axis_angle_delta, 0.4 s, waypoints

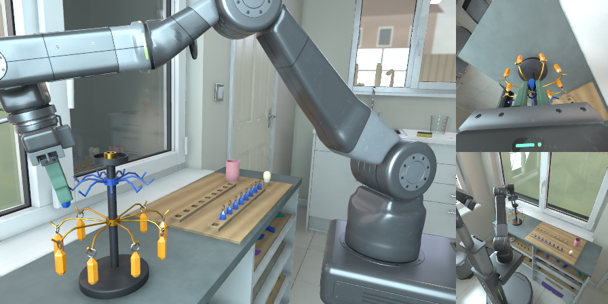R 607 315 192, -16 -20 -97, 78 -63 0, 16. Base. Camera 153 710 381, 34 -92 -19, -93 -36 3

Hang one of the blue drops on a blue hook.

position: -0.7 -0.9 -1.3; gripper: 3.2
base: 0.0 0.0 0.0
